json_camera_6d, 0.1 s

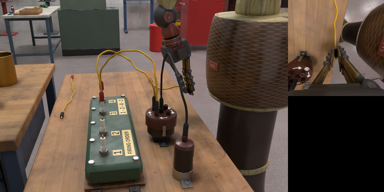R 162 -34 1050, 33 84 43, 87 -45 22, 12. Base. Camera 512, 0 -92 -39
{"arm": {"position": [0.162, -0.034, 1.050], "rotation": [-0.372, -0.303, 0.877, 0.869, -0.445, 0.215], "gripper": 0.012}, "base": [0.000, 0.000, 0.000]}

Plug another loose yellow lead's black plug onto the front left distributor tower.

{"arm": {"position": [0.194, -0.042, 1.009], "rotation": [-0.507, -0.441, 0.740, 0.783, -0.595, 0.182], "gripper": 0.000}, "base": [0.000, 0.000, 0.000]}
